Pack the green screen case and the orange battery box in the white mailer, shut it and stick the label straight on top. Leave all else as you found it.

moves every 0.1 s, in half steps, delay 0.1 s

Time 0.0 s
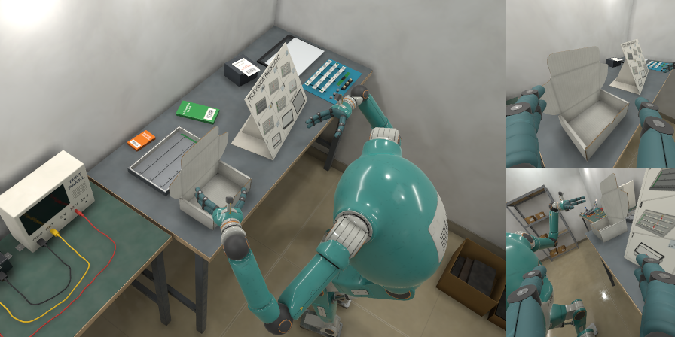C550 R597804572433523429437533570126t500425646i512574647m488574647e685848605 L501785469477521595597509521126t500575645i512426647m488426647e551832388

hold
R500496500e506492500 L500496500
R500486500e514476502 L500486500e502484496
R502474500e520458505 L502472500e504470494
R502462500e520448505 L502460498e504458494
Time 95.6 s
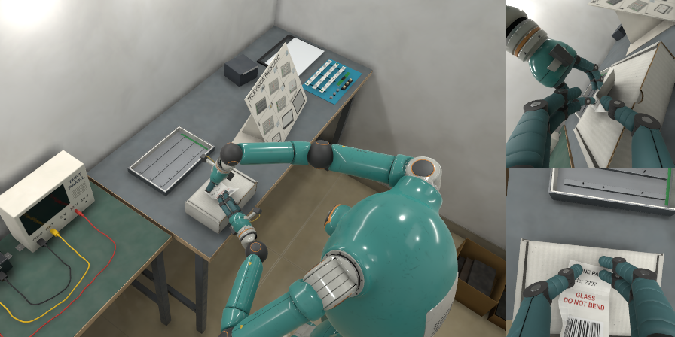C550 R493818507475595520545492589023t500479645i512520646m488520647e581769504 L508812485458505591555581521028t500523646i512478647m488478647e516809359

R502480506m500500499
R500476502
Rt500499499
R500498498 Lt500500501
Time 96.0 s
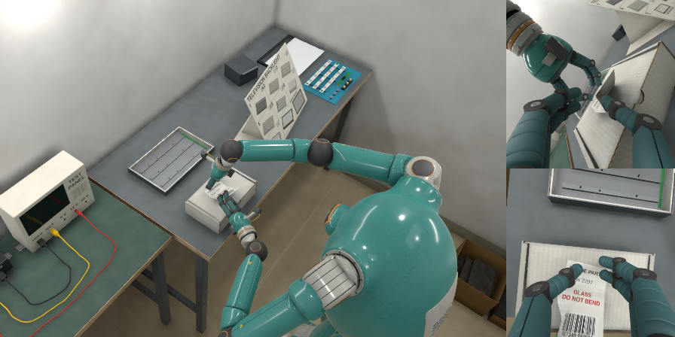C550 R493815508476595521545492589023t500480646i512520646m488520647e581768504 L508812485458505591555581521028t500523645i512478647m488478647e516809359

hold
hold
hold
hold
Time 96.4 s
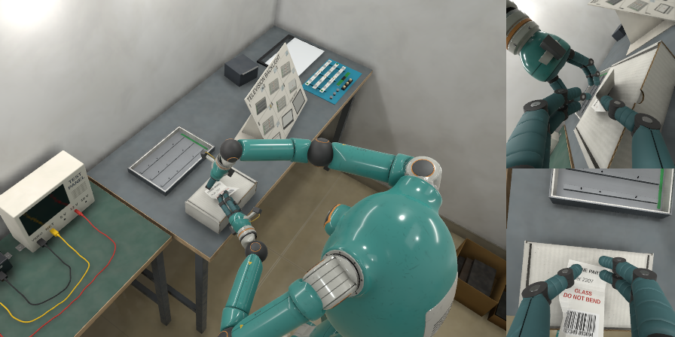C550 R493815508476595521545492589024t500479645i512520646m488520646e581767504 L508812485458505591555581521028t500523646i512478647m488478647e516809359

hold
R500502500
hold
hold
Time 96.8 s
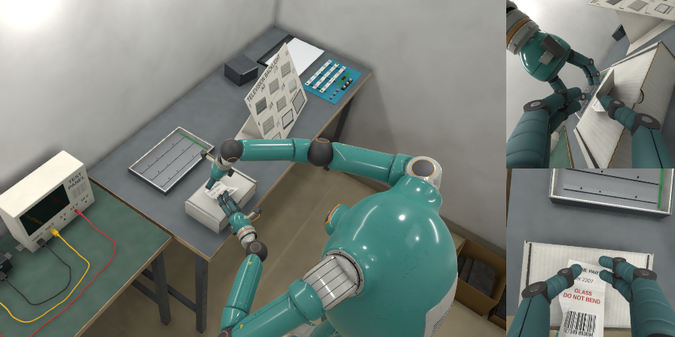C550 R493815508476595521545492589024t500479645i512520646m488520646e581767504 L508812485458505591555581521028t500523646i512478647m488478647e516809359

R514500516 L500502502t500498500i500502500m500501500
R527500533 L500504504t500495499i500504499m500504499
R539502549e535512555 L500506504t500492497i500507498m500506498
R543504553 L502506504t500495498i500504499m500504499
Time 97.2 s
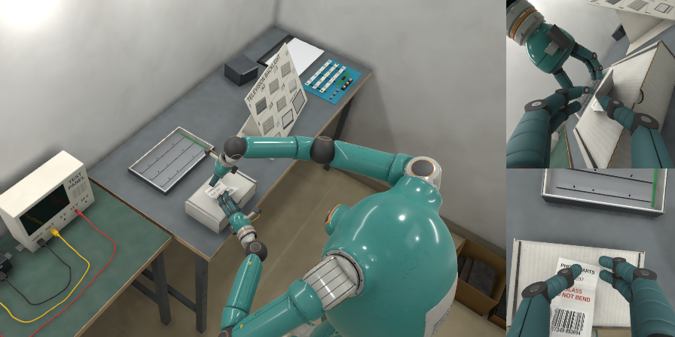C550 R497815512476595521545492589024t500479645i512520646m488520646e583769508 L507813486458505591555581521023t500520645i512481646m488480646e516809359

R539512545 L502506504t500495498i500504499m500504499
R529520533 L502506504t500499500i500501500m500501500e500502504
R515520518 L500506502t500498500i500501500m500501500e500500504
R506514508 L500506502t500501500i500499500m500499500e502502504
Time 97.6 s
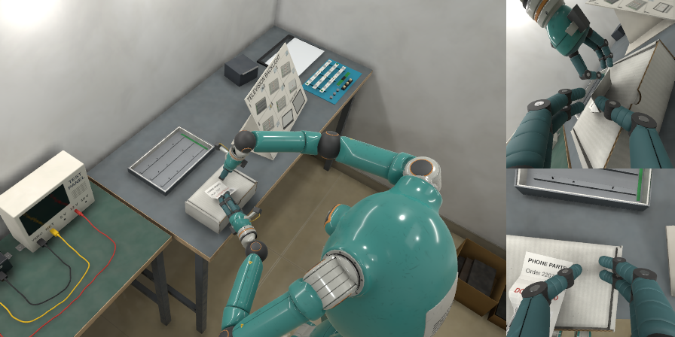C550 R505817521476595521545492589024t500479645i512520646m488520646e591773518 L508814486458505591555581521014t500515643i512485645m488484645e516810360

R502510500 L504506502t500499500i500501500m500501500e504506504
R500508500 L504506502i500501499e504506502
Lt500496499i500504499m500504499e502502502
Li500504499
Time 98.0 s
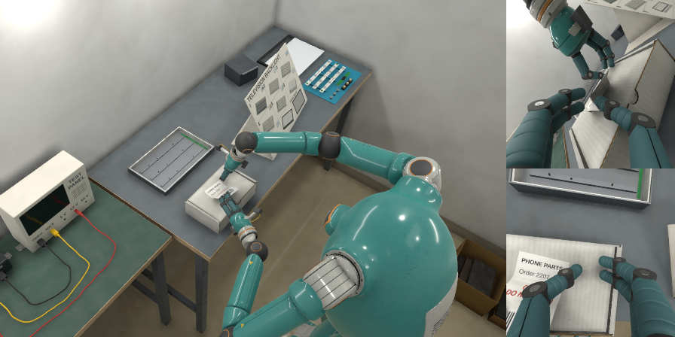C550 R505819521476595521545492589023t500479645i512520646m488520646e592774519 L508815487458505591555581521012t500514643i512485645m488484645e517810361

Rt500499501 Lt500497499m500504499
Lt500500501i500501501m500501501
L500500500t500499500i500501500m500501500
Rt500499501 Lt500498500i500501500m500501500
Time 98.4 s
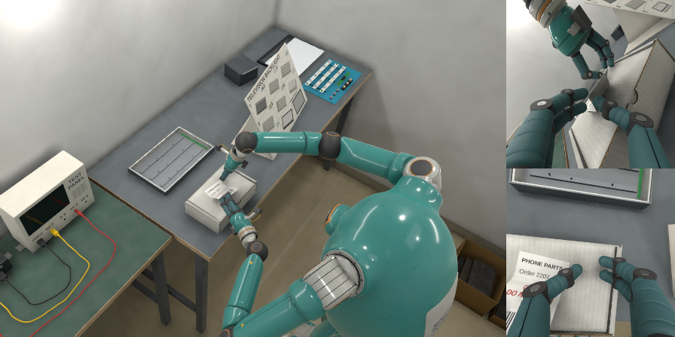C550 R505819521476595521545492589023t500480645i512520646m488520646e592774519 L508815487458505591555581521007t500512643i512488645m488487645e517810361

Lt500496499i500503499m500503499
hold
Rt500498501 Lt500499500i500502500m500502500
Lt500502502i500500501m500499501
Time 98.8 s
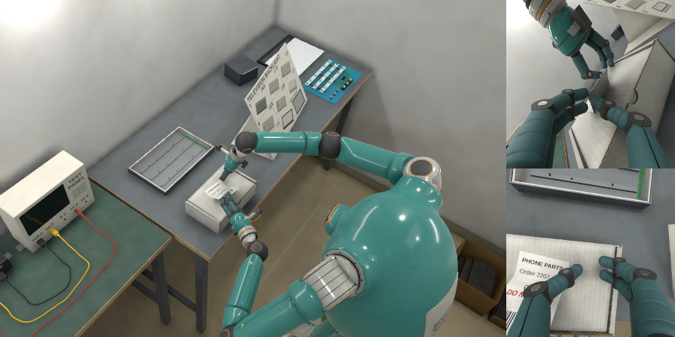C550 R505819521476595521545492589023t500480645i512520646m488520646e592774519 L508815487458505591555581521002t500509642i512489645m488489644e517810361

Lt500503502
Lt500502501
Lt500500501i500501500m500500501
Lt500499500
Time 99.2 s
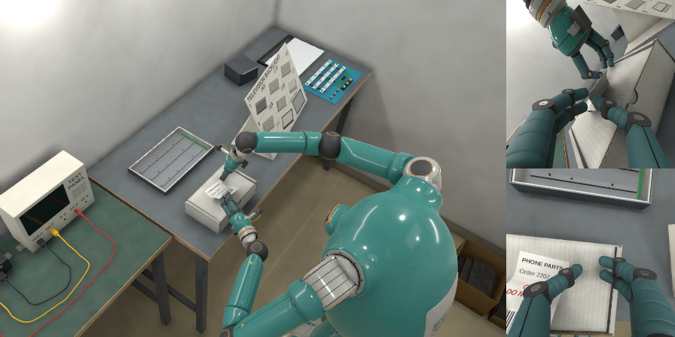C550 R505819521476595521545492589023t500480645i512520646m488520646e592774519 L508815487458505591555581521005t500511644i512489646m488489645e517810361

Rt500497501 Lt500498500i500502500m500502500
hold
Lt500498499i500503499m500502499
L496496500498500494500t500499500i500501500m500501500
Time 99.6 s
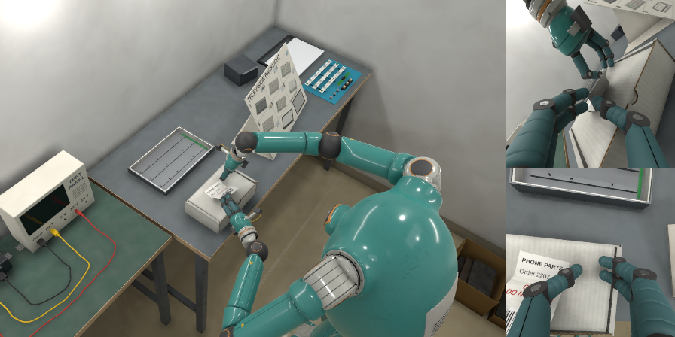C550 R505819521476595521545492589023t500479645i512520646m488520646e592774519 L508815487458505591555581521003t500510644i512490646m488490646e517810361

L494492500494500490500t500504501i500498500m500497501
L492492502488500484500t500506502i500496501m500495502
L492496502483498476500t500506502i500495501m500495501
L494498502481500473500t500505501e453450519
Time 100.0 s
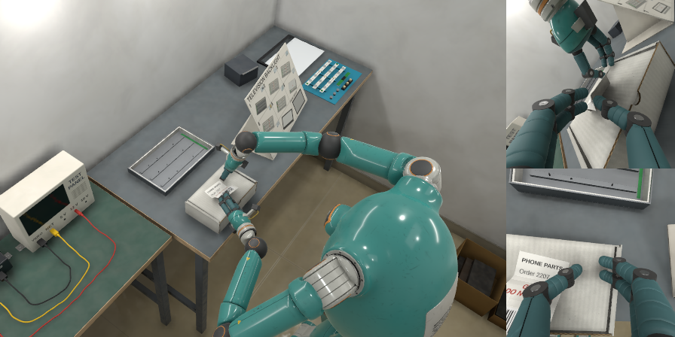C550 R505818521476595521545492589024t500479645i512520646m488520646e592774519 L507814487459514590563576516008t500513645i512488646m488487647e513807361

L494500502481500473500i500499500m500499500
L494502504481500473500
Rt500497502 L498502504481500473500t500500499i500503500m500504500
L502502502485500480500t500496499i500503499m500503499
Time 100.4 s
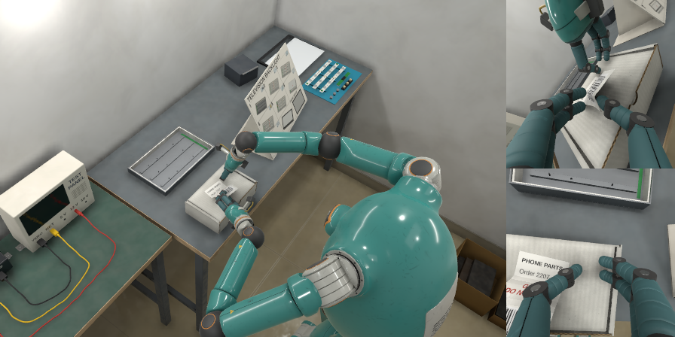C550 R505819521476595521545492589024t500479645i512520646m488520646e592774519 L506814487464535587577564506014t500517646i512486647m488486647e504797365

L504504500490500486500t500493497i500504498m500504498
Rt500496501 L504506500494500492500t500491497i500505498m500504498
L502504502
Li500503499m500503499
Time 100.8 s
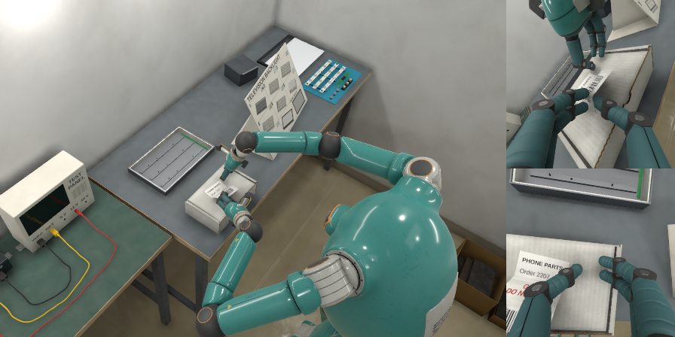C550 R505818521476595521545492589023t500479646i512520646m488520646e592774519 L507815487468544584582557502002t500510643i512490645m488490645e501792368

Lt500497499i500503499m500503499
L500500500t500499500i500502500m500502500
hold
Lt500498500
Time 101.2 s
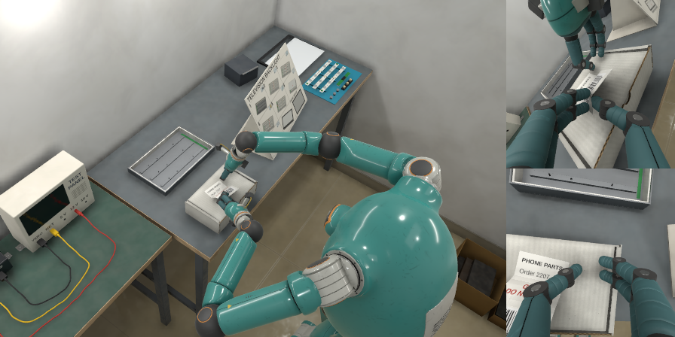C550 R505818521476595521545492589024t500479646i512520646m488520646e592774519 L507815487468544584582557502000t500508643i512491645m488492645e501793368

Li500503499
Lt500497499m500502499
Lt500497499i500504499m500503499
L498500502t500496499
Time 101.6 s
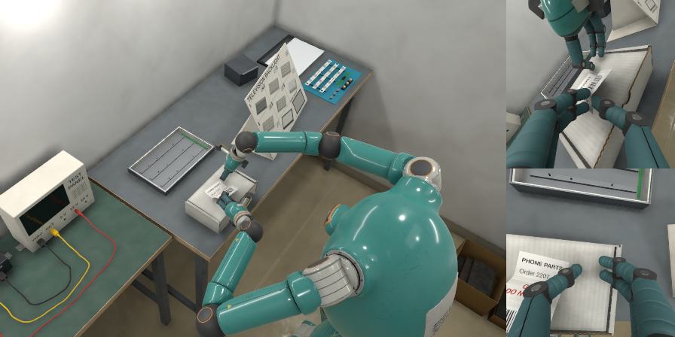C550 R505818521476595521545492589024t500479646i512520646m488520646e592774519 L507815487468544584582557502000t500508643i512492645m488492645e501793368

Rt500496500 L494494506
L488488510m500503499e492484508
L486484510i500505499m500504499e490480508
L488482508t500496498i500505498e490482508
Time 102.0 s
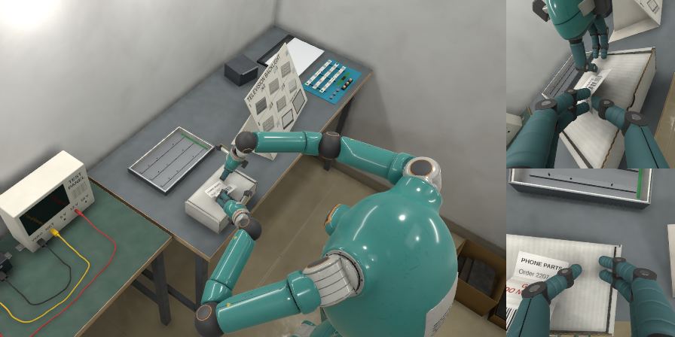C550 R505819522476595521545492589025t500478645i512520646m488520646e592774519 L506813489467544584582557502000t500507643i512492646m488492645e500790369

L492484506
L494484504t500495498
Rt500497502 L496484502
L498486502
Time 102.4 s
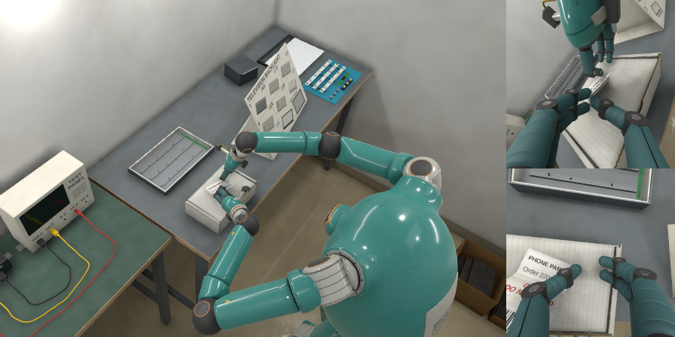C550 R505819522476595521545492589024t500478645i512520646m488520646e592774519 L504809490468544584582557502000t500507643i512493645m488493645e498788370

L498486502
L498488502
Rt500497501
L498498500m500504499
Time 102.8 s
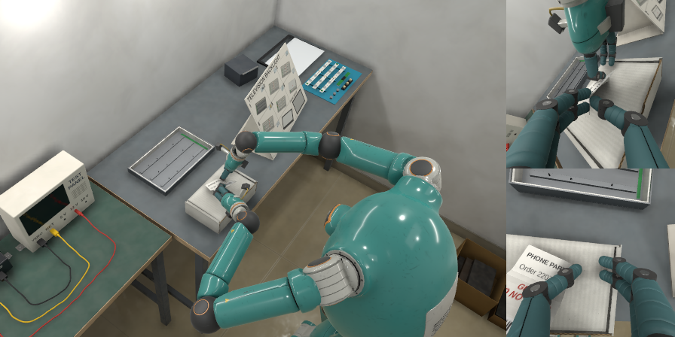C550 R505818522476595521545492589024t500479645i512520646m488520646e592774519 L504807490468544584582557502000t500507643i512493645m488493645e498786371

hold
hold
L500494498t500495498
L498488494
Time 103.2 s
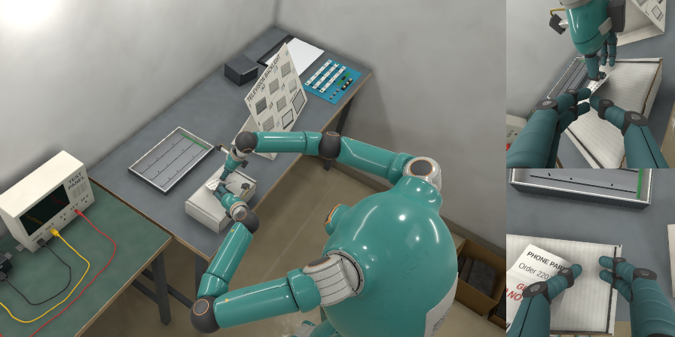C550 R505818522476595521545492589024t500479645i512520646m488520646e592774519 L504807490468544584582557502000t500507643i512493645m488493646e498786370

L498484492
L498484492
L500486494
L500490494
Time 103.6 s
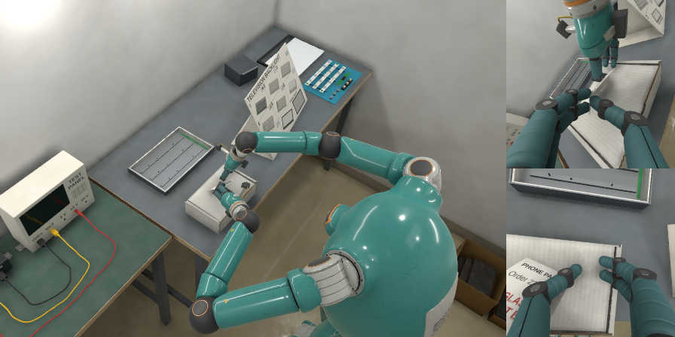C550 R505818522476595521545492589024t500479645i512520646m488520646e592774519 L504803488468544584582557502000t500506643i512493645m488493646e497783369

L500494496
hold
hold
hold
R500496500 L500502502500496502500
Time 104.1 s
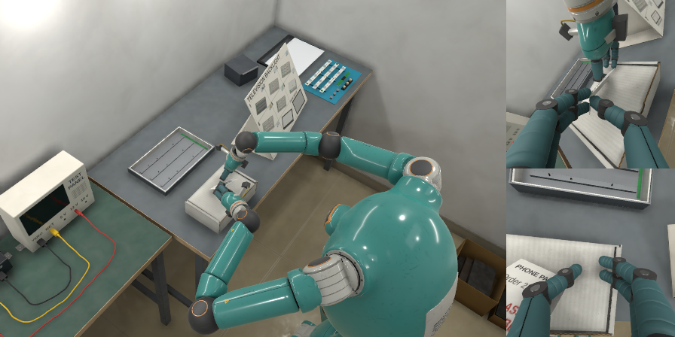C550 R505818522476595521545492589024t500479645i512520646m488520646e592774519 L504802488468544584582557502000t500506643i512493645m488493646e497783369

R500484502t500498501 L502504506502492504500
R498470504 L508506510502486506500
R496466504t500502499 L512508512502480510500e515542546
R496474502 L514510516502474514500e520550561
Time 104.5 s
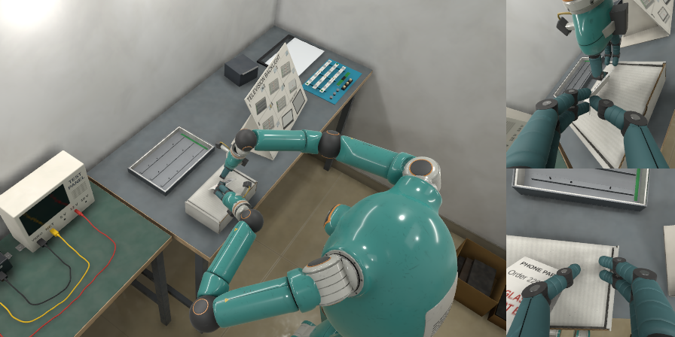C550 R505815522476595521545492589026t500477646i512520646m488520646e592772519 L504802489461542582580559507000t500506643i512493645m488493646e498787372

R492482500 L512510518504470514500e526556569
R488490498 L512510518504472514500
R486496494 L512510516504474514500
R482496486 L508518508502484508500
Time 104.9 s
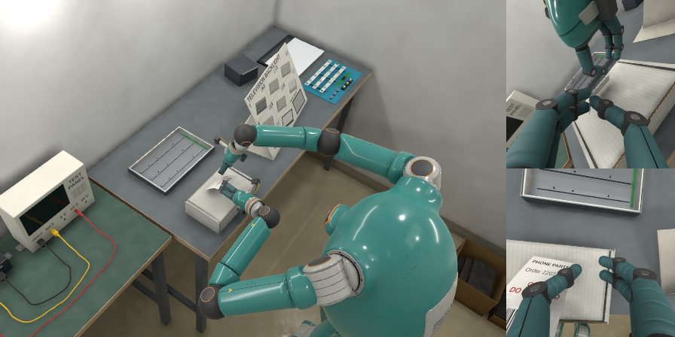C550 R503811522476595521545492589024t500478645i512520646m488520646e590769518 L506804492442535573571566524000t500506643i512493645m488493646e503798386

R479500477 L506530500
R475504469 L506532494
R475506463 L510530492e508510490
R477508461 L512528492e508510490
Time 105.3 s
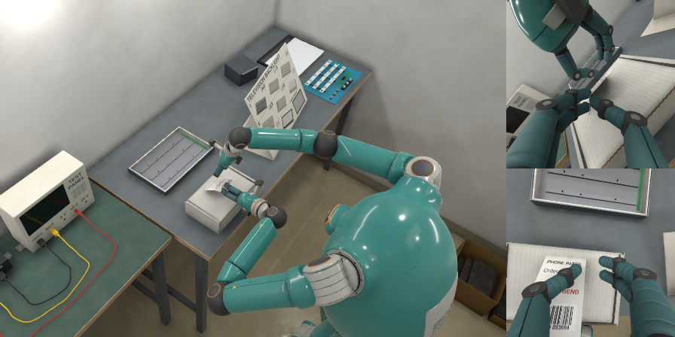C550 R499811517476595521545492589024t500478645i512520646m488520646e586767513 L508809493436533569566569530000t500506643i512493645m488493646e507804389

R479512461 L512528492e508512490
R483514468 L510526492e508512492
R489512476 L506520494e506508494
R494508488 L504510498
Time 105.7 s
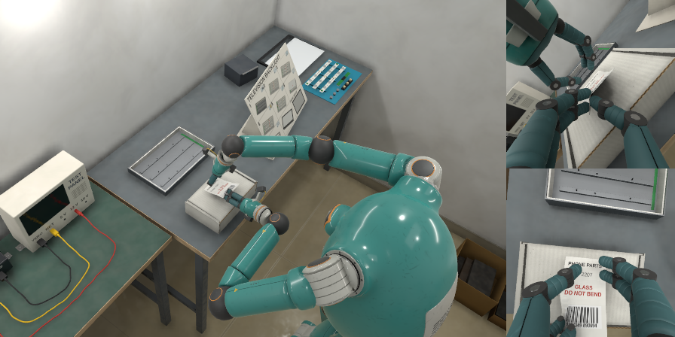C550 R494813510476595521545492589024t500478645i512520646m488520646e581767506 L510815491436533569567569529000t500506643i512493645m488493646e509806387

L502504500
R500500500
hold
hold
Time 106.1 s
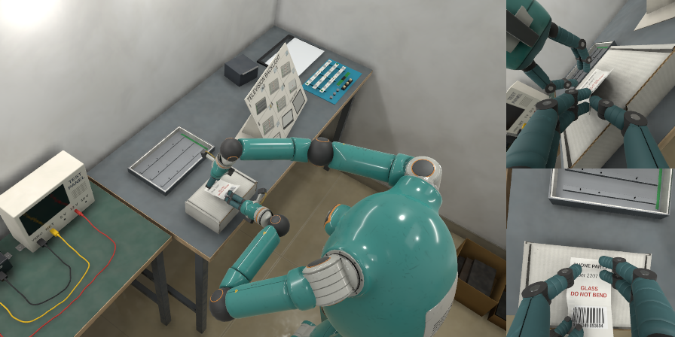C550 R493814508476595521545492589024t500478645i512520646m488520646e581767504 L511817491436533569567569529000t500506643i512493645m488493646e509806387

hold
hold
L500498498
hold
hold
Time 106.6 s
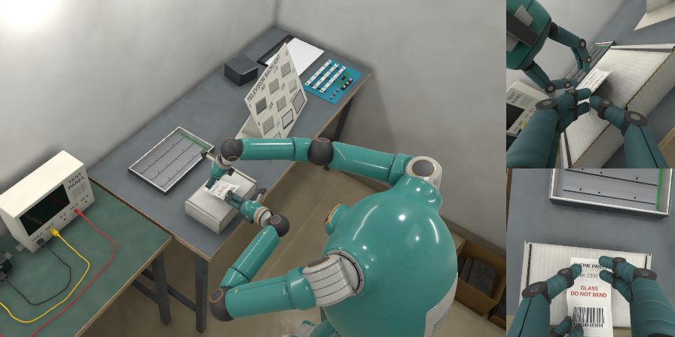C550 R493814508476595521545492589024t500478645i512520646m488520646e581767504 L511816491436533569567569529000t500506643i512493645m488493646e509806387

hold
R498514504
R496524508
R496526506
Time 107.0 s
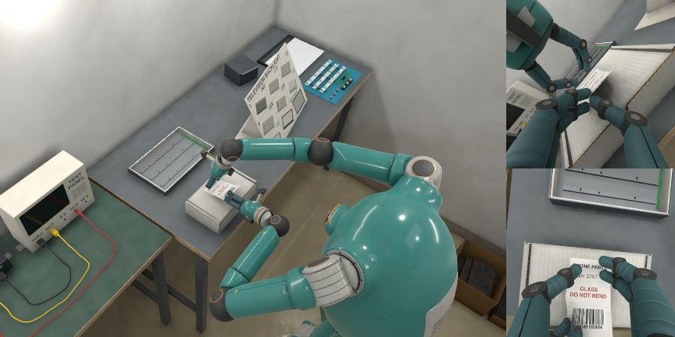C550 R493815508476595521545492589024t500478645i512520646m488520646e581767504 L511816490436533569567569529000t500506643i512493645m488493646e509806387

R498520504
R500514502
R500512502
hold
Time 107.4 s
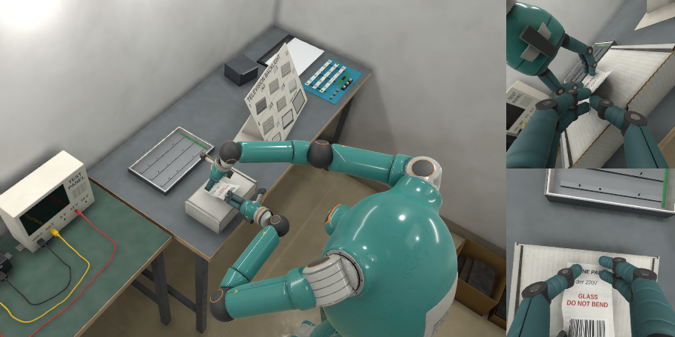C550 R492819509476595521545492589023t500480645i512520646m488520646e581769503 L511816490436533569567569529000t500506643i512493645m488493646e509806387

hold
Rt500503499i500497499m500497499
Rt500507498i500494498m500493498
R504498502t500510497i500492498m500491498
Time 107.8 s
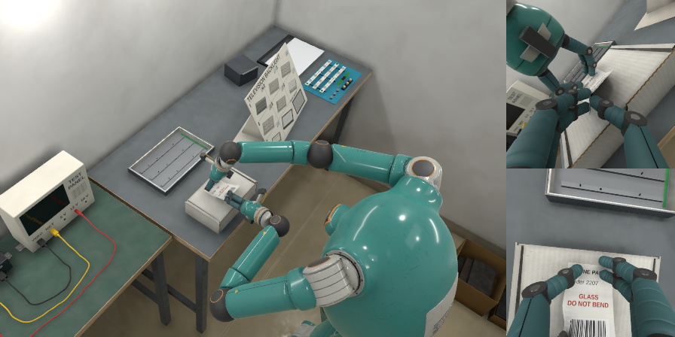C550 R492819509476595521545492589022t500481644i512519646m488520646e581769503 L511816490436533569567569529000t500506643i512493645m488493646e509806387

R506486498i500493498
R510480492t500493503i500505502m500504502 L500500502
R516486488 L498502502
R518500488t500491503e512506518 L498506502
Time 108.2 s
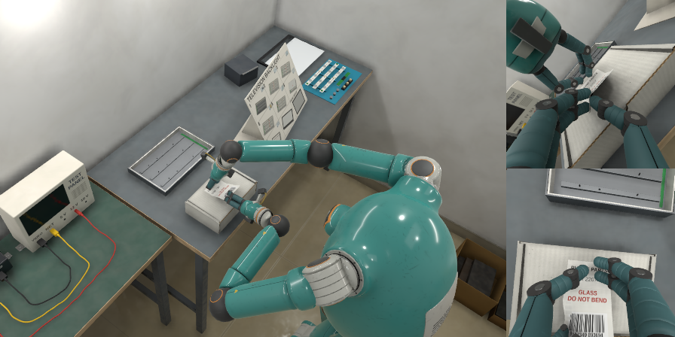C550 R494816508476595521545492589008t500488642i512513644m488513645e581769505 L511816490436533569567569529000t500506643i512493645m488493646e509807387

R516508490
R510514494
R504518496
R500516500
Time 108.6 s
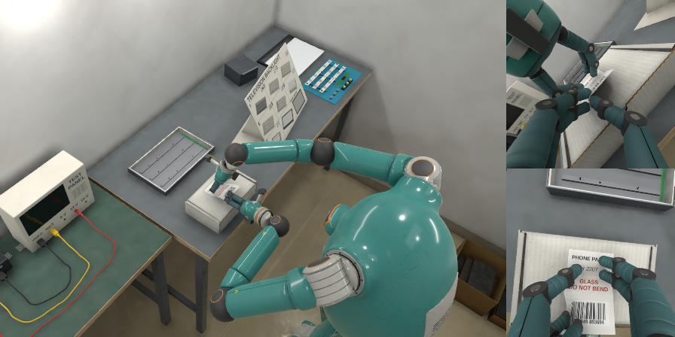C550 R497818506476595521545491589024t500479645i512520647m488520647e584771508 L511817491436533569567569529000t500506643i512493645m488493646e510807387

R500512500 L498502500
R500512502
R500512502
Rt500498501
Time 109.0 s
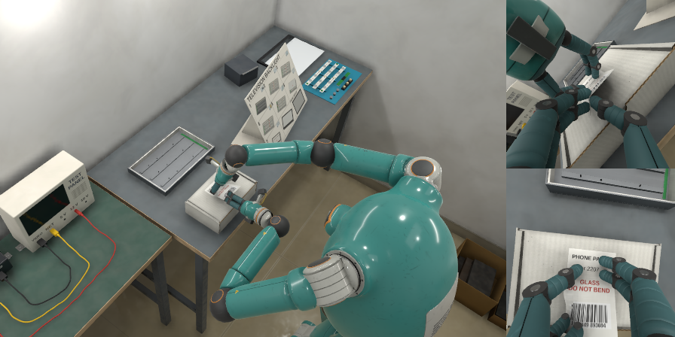C550 R497819506475595521545492589023t500480645i512520647m488520646e584772508 L511817490436533569567569529000t500506643i512493645m488493646e510807386

hold
hold
L494498502t500498499i500502500m500502499
Rt500497502 L492496500t500499500i500501500m500501500
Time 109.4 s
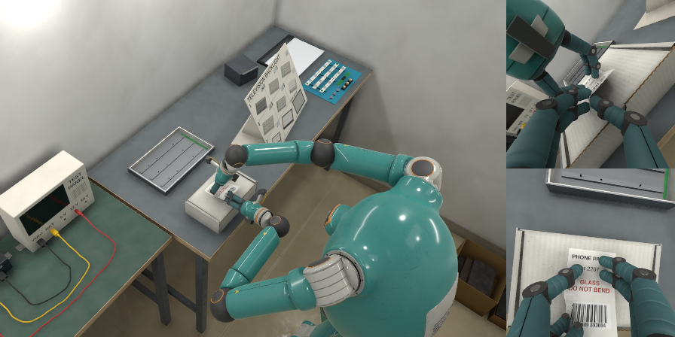C550 R497819506476595521545492589023t500480645i512520647m488520646e584772508 L511817490436533569567569529000t500506643i512493645m488493646e510807386

L492496498t500502500i500498500m500498500
L494496498t500500499i500499500m500499500
Rt500496502 L494496498498500498500t500501500i500497500m500499500
L496494498496500494500t500499500i500499500
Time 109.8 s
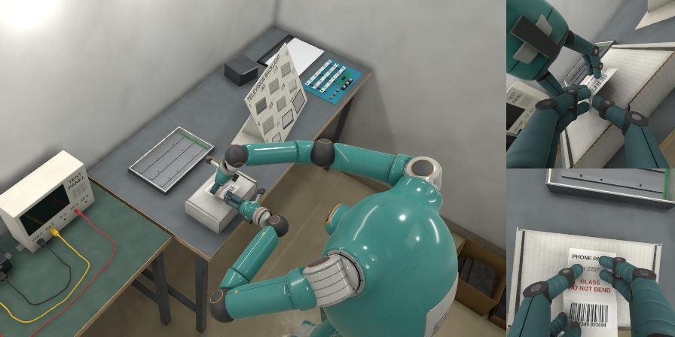C550 R497819506475595521545492589023t500480645i512520647m488520647e584772508 L510816490436533569567569529000t500509644i512492645m488491646e509806386

L498496496492500488500t500507500i500492500m500492500
Rt500495502 L500498496488500482500t500510501i500492501m500490500
L500500498485500480500t500511500i500492501
L502498500485500480500t500509500m500496500e488482518
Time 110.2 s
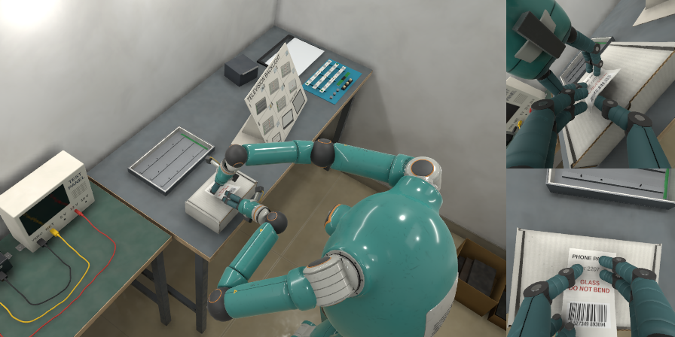C550 R497819506475595521545492589023t500480645i512520647m488520647e584772508 L510816489439542567572564526011t500515645i512487645m488486646e508804386

Rt500494502 L504498500490500486500t500506500
Lt500505501
hold
Rt500493502 Lt500502501
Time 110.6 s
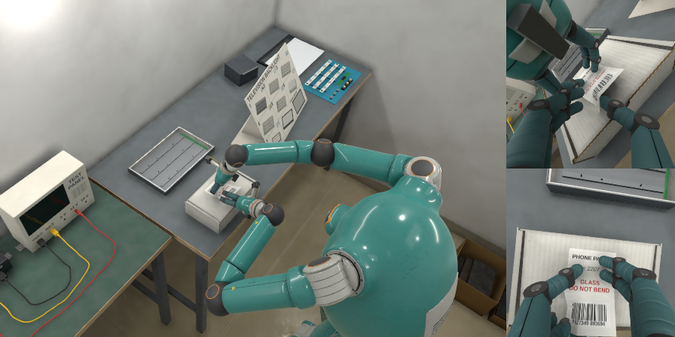C550 R497819506476595521545492589023t500480645i512520647m488520647e584772508 L510816489443553563578559521021t500521645i512483646m488482646e506802389

Lt500497500
Lt500496500
Rt500493502 L500502500498500496500
L504502496494500492500t500498500
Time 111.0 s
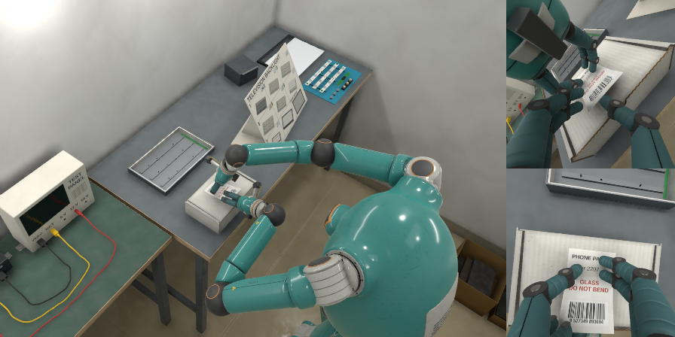C550 R497819506475595521545492589023t500480645i512520647m488520647e584772508 L510816489444553564578559521022t500521645i512483646m488482646e506802389

L506500494494500492500
L508500494496500494500
L510500494
Rt500493502 L510500492
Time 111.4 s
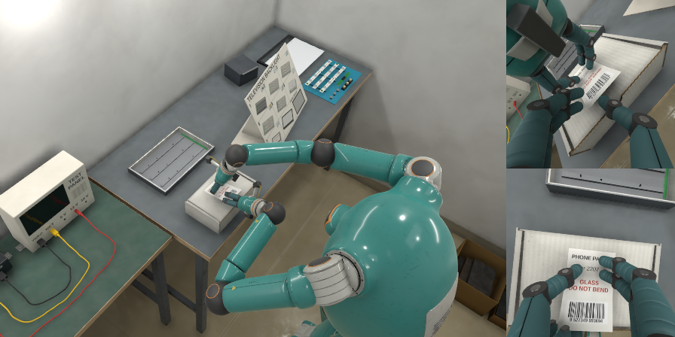C550 R497819506475595521545492589023t500480645i512520647m488520647e584772508 L512816488446557562581555519020t500519645i512483646m488482646e506802389

L506500494
Rt500492502 L502500498
Rt500492503
hold
